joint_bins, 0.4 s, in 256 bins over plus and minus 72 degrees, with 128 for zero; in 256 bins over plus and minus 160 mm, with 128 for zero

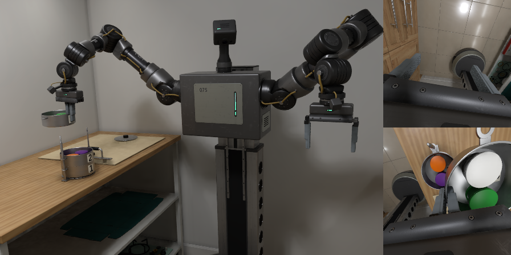R joints -6 134 -6 106 -65 35 -71, 371 -587 1101, 0 -6 -100, 8 -100 6, 5. L joints -27 132 25 105 -70 33 130, 452 475 1082, 0 0 -100, 0 -100 0, 110. Torso joints 695. Base. Camera 1528 587 1368, -87 -45 -21, -45 89 -4

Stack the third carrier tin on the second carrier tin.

126 129 141 148 132 123 154 0 128 128 128 128 128 128 128 255 128 128 128 128
